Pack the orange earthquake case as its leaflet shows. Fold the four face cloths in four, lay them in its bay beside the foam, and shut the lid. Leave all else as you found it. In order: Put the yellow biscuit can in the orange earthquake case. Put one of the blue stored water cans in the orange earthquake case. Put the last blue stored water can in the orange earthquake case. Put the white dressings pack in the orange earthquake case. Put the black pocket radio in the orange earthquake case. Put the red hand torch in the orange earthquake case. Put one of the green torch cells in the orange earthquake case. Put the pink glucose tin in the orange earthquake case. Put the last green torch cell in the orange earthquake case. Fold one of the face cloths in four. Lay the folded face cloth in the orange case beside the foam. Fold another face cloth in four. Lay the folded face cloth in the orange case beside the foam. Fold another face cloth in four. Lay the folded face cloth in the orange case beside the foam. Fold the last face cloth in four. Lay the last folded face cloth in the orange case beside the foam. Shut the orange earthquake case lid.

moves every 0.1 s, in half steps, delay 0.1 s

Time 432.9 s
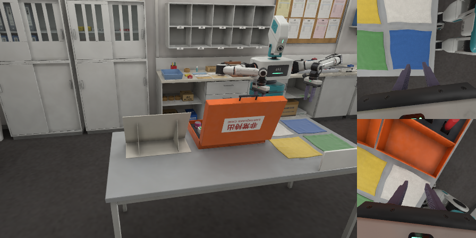C524 R649660666500600500453500588057e580595694 L757654689500600500469500595040e820580732

B505500482
L501500502 B503500489
R502500499
hold
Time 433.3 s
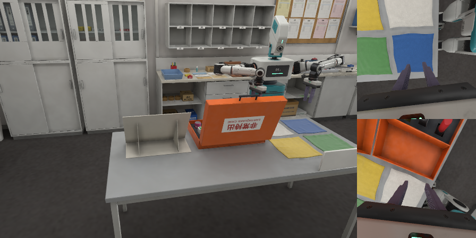C524 R645660667500600500457500591057e577595699 L754654684500600500474500596040e818580723

hold
hold
hold
R521504503500502500489 L507508500500500500506
R544508505500504500500 L517518501500502500500
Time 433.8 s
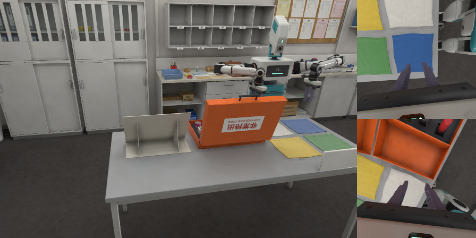C524 R645660667500600500457500590057e577595699 L754654684500600500474500596040e818580723

R564512506500506500500 L527526501
R578514509500508500500 L530530502500502500500
R586514510500508500500 L532534501
R588514509499508498500e571484444 L533536500500502500500
